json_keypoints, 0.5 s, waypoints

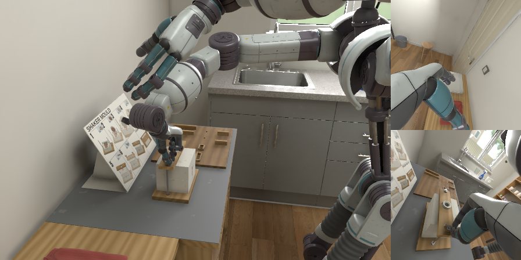R 644 104 177, -4 -9 -99, -39 -91 10, 0, tips 20 45 152, 25 67 155, 9 56 79. L 600 499 606, 78 -4 -63, 19 -94 30, 119, tips 21 14 152, 30 -130 154, 6 -130 154. Base. Camera 345 1180 787, 18 -90 -41, -98 -20 1
{"right": {"points": [649.0, 115.6, 296.3, 647.7, 113.6, 175.9, 639.8, 95.3, 178.0], "thumb": [20.4, 45.1, 152.4], "index": [24.8, 67.3, 154.7], "middle": [8.8, 55.9, 79.0]}, "left": {"points": [506.8, 504.3, 680.9, 613.2, 434.0, 626.4, 587.4, 564.3, 585.3], "thumb": [21.4, 13.5, 151.9], "index": [29.9, -129.6, 153.6], "middle": [5.8, -130.1, 154.5]}, "base": [0.0, 0.0, 0.000]}

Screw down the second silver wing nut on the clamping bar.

{"right": {"points": [648.8, 115.4, 296.0, 651.8, 123.2, 174.6, 635.9, 85.9, 178.6], "thumb": [21.2, 27.8, 153.6], "index": [22.1, 86.4, 154.7], "middle": [8.8, 54.4, 87.0]}, "left": {"points": [506.3, 504.5, 680.8, 612.8, 434.1, 626.6, 587.2, 564.4, 585.4]}, "base": [-0.4, -0.2, 0.000]}
